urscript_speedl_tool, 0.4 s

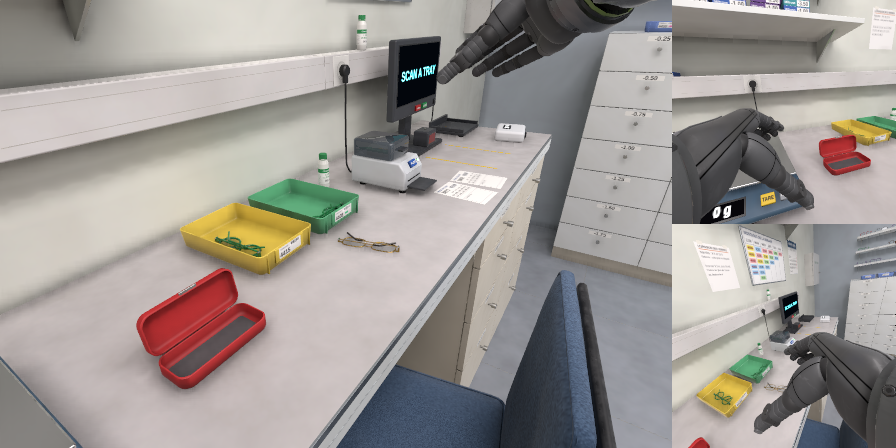R 122 36 425, -66 63 41, 43 -12 89, 81, tips 13 -10 103, 18 89 104, 3 90 105, -11 90 102, -24 88 86. L -203 225 136, 11 66 74, 80 38 -46, 81, tips 13 10 103, 18 -89 104, 3 -89 105, -11 -90 102, -24 -88 86. Camera 434, -1 45 89, 100 2 0

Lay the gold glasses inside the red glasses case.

speedl(in_tool([-0.086, -0.013, 0.069, 0.00, 0.00, 0.00]), a=5) # right
rq_move(0) # right
set_thumb([0.000, 0.000, 0.000]) # right
set_index([0.000, 0.000, 0.000]) # right
set_middle([0.000, 0.000, 0.000]) # right
set_ring([0.000, 0.000, 0.000]) # right
set_little([0.000, 0.000, 0.000]) # right
speedl(in_tool([-0.072, 0.043, 0.074, 0.00, 0.00, 0.00]), a=5) # left
rq_move(0) # left
set_thumb([0.000, 0.000, 0.000]) # left
set_index([0.000, 0.000, 0.000]) # left
set_middle([0.000, 0.000, 0.000]) # left
set_ring([0.000, 0.000, 0.000]) # left
set_little([0.000, 0.000, 0.000]) # left
